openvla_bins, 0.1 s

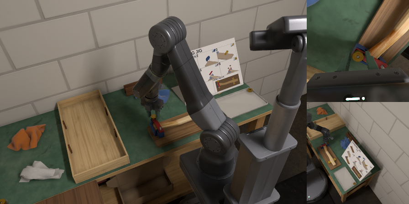R 1 76 1369, 7 74 66, 85 30 -43, 40. Base. Camera 1050, -7 -75 -66

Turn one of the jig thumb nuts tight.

128 128 127 125 94 98 92 128 128 128
